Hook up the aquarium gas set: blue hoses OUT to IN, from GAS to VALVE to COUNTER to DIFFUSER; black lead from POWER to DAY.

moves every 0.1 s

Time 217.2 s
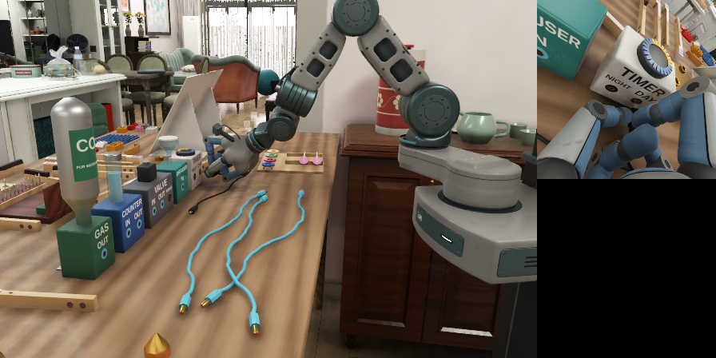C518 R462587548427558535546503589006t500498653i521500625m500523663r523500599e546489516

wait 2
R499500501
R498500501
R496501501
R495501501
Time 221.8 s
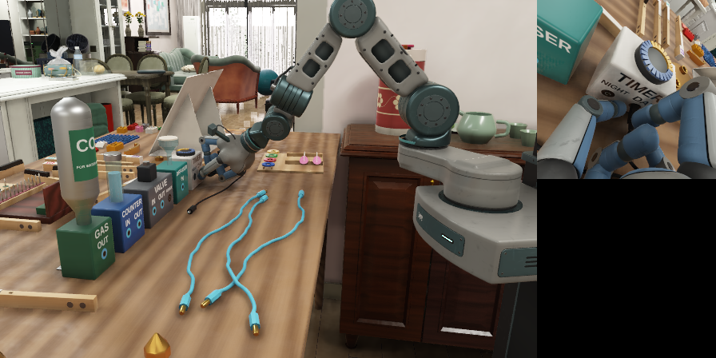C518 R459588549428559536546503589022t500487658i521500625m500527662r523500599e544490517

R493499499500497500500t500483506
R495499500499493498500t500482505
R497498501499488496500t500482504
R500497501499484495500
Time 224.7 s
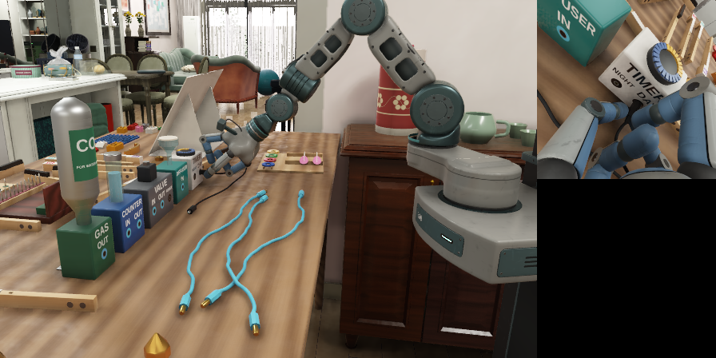C518 R462587550428568513518501598009t500490657i521500625m500518661r523500599e554488529

R497498500
R496498500
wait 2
R498498499
hold
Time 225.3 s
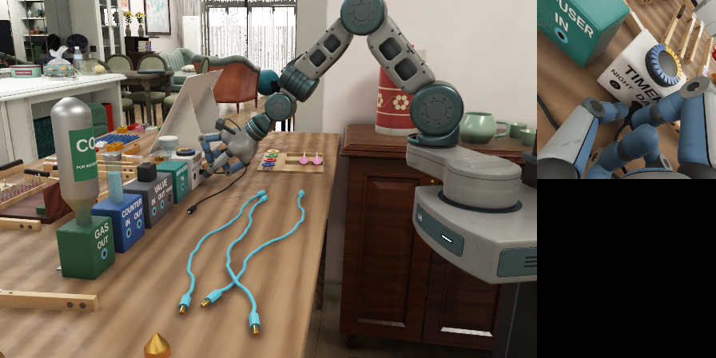C518 R461587550428568513518501598009t500491657i521500625m500519661r523500599e554488529

hold
R499499500
hold
R500500499
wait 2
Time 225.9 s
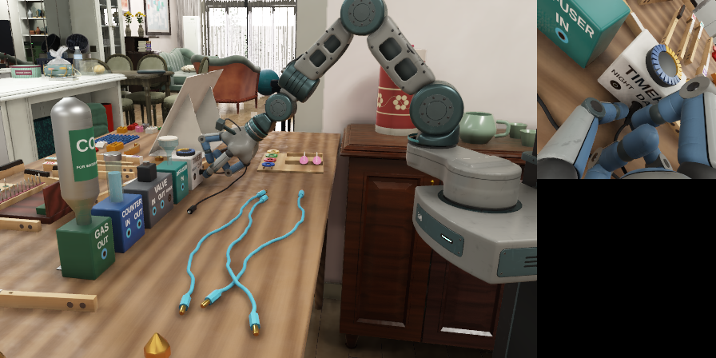C518 R461587550428568513518501598009t500491657i521500625m500519661r523500599e554488529

Rt500491502m500503500
Rt500487502m500505500
Rt500488501m500506500
Rt500496501
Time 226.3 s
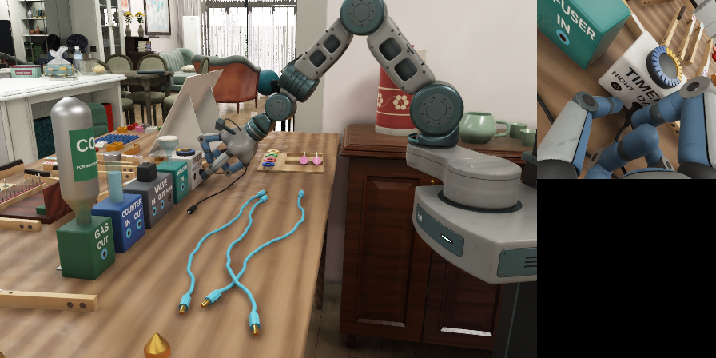C518 R461586550427568513518501598026t500478658i521500625m500524661r523500599e554488529

Rt500503500m500500499
Rt500506499m500499498
Rt500506499m500501498
Rt500504499
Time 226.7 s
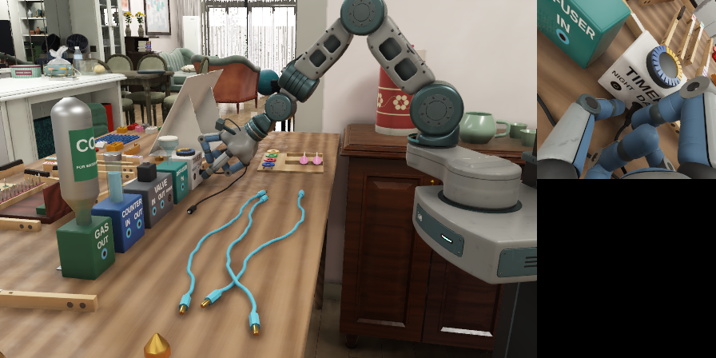C518 R461587550427568513518501598021t500484658i521500625m500524659r523500599e554488529

Rm500501498
hold
Rt500501500
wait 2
R501499500
R503497499
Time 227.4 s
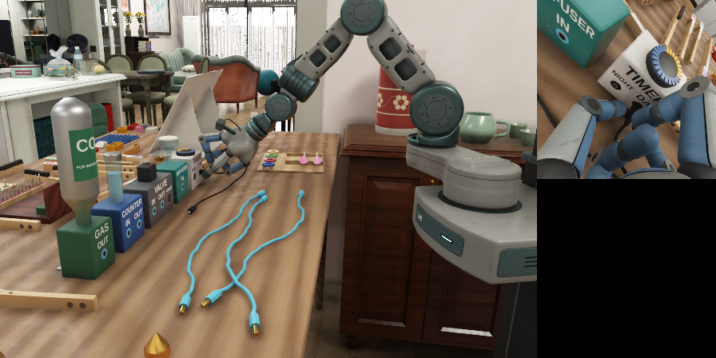C518 R461586550427568513518501598019t500486658i521500625m500524658r523500599e554488529

R507493498500498500500
R511488496500496500500
R514484492500493500500
R516484485500489500500
